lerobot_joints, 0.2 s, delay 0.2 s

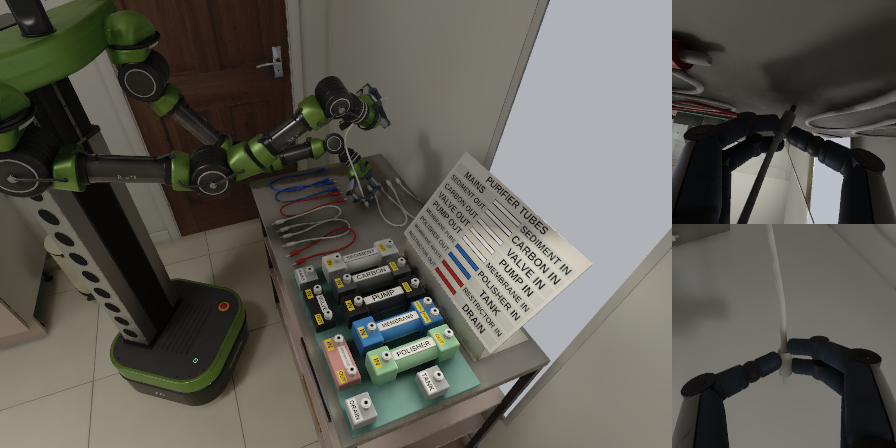R joints -29 69 53 14 -72 -76, 760 298 1249, 16 96 -22, -67 27 69, 5, tips 0 -11 126, 12 11 131, -12 12 131. L joints 20 29 75 35 -55 -153, 748 292 880, 38 -70 -60, 84 53 -9, 3, tips 0 11 129, 12 -12 131, -12 -6 130. Torso joints 549. Base. Camera 870 -717 1757, -16 70 -70, 97 23 1
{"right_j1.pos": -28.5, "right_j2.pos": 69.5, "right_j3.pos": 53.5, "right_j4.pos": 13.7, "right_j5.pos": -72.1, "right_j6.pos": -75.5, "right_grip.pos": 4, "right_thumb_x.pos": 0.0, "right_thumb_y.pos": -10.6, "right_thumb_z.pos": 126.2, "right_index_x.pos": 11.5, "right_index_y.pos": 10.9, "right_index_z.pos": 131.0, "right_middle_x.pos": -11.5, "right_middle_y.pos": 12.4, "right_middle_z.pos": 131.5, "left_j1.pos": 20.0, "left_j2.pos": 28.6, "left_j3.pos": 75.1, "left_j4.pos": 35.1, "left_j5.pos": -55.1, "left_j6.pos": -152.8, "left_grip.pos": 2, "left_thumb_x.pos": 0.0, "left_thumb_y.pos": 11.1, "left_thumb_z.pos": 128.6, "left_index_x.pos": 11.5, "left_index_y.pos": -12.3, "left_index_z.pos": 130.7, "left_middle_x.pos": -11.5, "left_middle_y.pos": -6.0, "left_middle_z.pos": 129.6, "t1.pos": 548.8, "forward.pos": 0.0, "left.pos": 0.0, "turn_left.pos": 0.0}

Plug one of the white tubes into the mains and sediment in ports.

{"right_j1.pos": -28.5, "right_j2.pos": 69.5, "right_j3.pos": 53.5, "right_j4.pos": 13.7, "right_j5.pos": -72.1, "right_j6.pos": -75.5, "right_grip.pos": 0, "right_thumb_x.pos": 0.0, "right_thumb_y.pos": -0.8, "right_thumb_z.pos": 121.0, "right_index_x.pos": 11.5, "right_index_y.pos": -0.1, "right_index_z.pos": 124.8, "right_middle_x.pos": -11.5, "right_middle_y.pos": 0.4, "right_middle_z.pos": 124.2, "left_j1.pos": 20.0, "left_j2.pos": 28.6, "left_j3.pos": 75.1, "left_j4.pos": 35.1, "left_j5.pos": -55.1, "left_j6.pos": -152.8, "left_grip.pos": 0, "left_thumb_x.pos": 0.0, "left_thumb_y.pos": 0.2, "left_thumb_z.pos": 122.2, "left_index_x.pos": 11.5, "left_index_y.pos": -1.5, "left_index_z.pos": 125.7, "left_middle_x.pos": -11.5, "left_middle_y.pos": -0.2, "left_middle_z.pos": 125.9, "t1.pos": 548.8, "forward.pos": 0.0, "left.pos": 0.0, "turn_left.pos": 0.0}
